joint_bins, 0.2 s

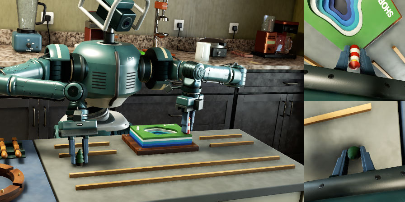R joints 87 54 -88 115 -108 81 60, 480 -216 17, 33 1 -95, 3 -100 0, 27. L joints 93 49 -82 115 -84 98 -82, 404 187 74, 0 0 -100, -53 85 0, 23. Torso joints 265. Base. Camera 1707 -528 537, -89 39 -25, 38 92 8

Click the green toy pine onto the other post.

128 128 128 128 128 128 128 40 128 128 128 128 128 128 128 106 128 128 128 128
